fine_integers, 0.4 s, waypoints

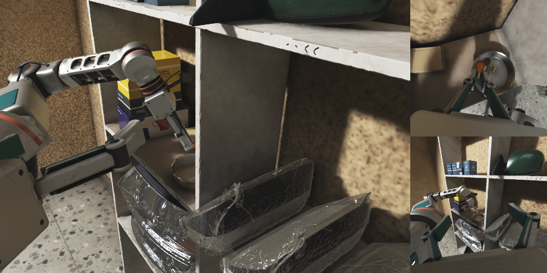R 341 107 368, 5 100 -7, 97 -4 22, 144. L 351 626 92, 45 12 -89, 25 -97 0, 14. Camera 536 -194 539, -14 88 -45, 99 17 2
34064,10660,36800,-11877,-14055,-13706,14390,35084,62583,9181,-29692,-3804,-7288,1392

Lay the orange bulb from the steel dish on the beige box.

34080,10675,36798,-11879,-14055,-13702,14393,33515,71819,9098,-26384,-11238,-6682,1126
